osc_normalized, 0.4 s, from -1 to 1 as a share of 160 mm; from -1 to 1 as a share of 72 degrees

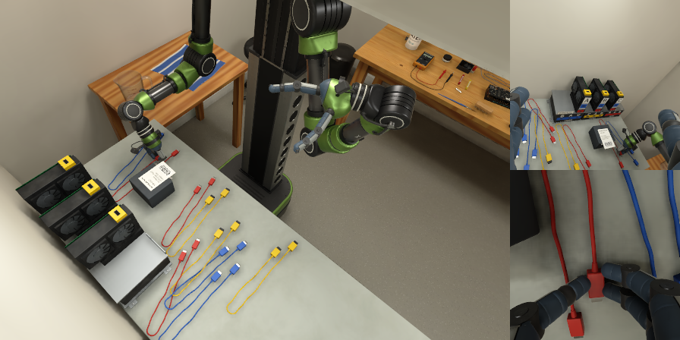R 447 -154 878, -6 0 -100, 2 -100 0, 10, tips 0 -13 143, 12 15 146, -12 14 146. L 368 352 1432, 81 -50 -29, -40 -85 34, 126, tips 0 75 145, 12 -74 147, -12 -74 147. Base. Camera 805 582 1934, -46 -32 -83, -65 76 7

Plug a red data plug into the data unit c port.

[-0.001, -0.001, 0.157, 0.000, 0.000, 0.000, 1.00, 0.000, 0.000, 0.000, 0.000, 0.000, 0.000, 0.000, -0.006, -0.007, 0.002, 0.000, -0.001, 0.000, 0.000, 0.000, -1.00, 0.000, 0.000, 0.000, 0.000, 0.000, 0.000, 0.000, 0.000, 0.000, 0.000, 0.000, 0.000]
